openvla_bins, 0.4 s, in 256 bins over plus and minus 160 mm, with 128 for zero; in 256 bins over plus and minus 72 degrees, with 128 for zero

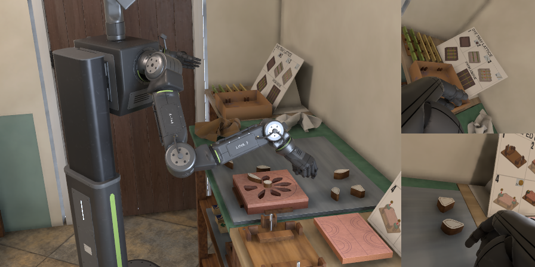R 338 132 1551, 19 76 62, 85 19 -48, 26, tips 12 13 104, 13 66 105, 5 37 62, -8 34 55, -18 33 49. L -26 -323 2102, 91 27 -32, -34 4 -94, 81, tips 13 10 103, 18 -89 104, 3 -89 105, -11 -90 102, -24 -88 86. Base. Camera 811, -3 -93 -38

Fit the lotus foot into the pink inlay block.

201 137 122 132 167 140 82 128 128 128 128 128 128 128 128 128 128 128 128 128 128 128 128 128 128 128 128 128 255 128 128 128 128 128 128 128 128 128 128 128 128 128 128 128 128 128 128
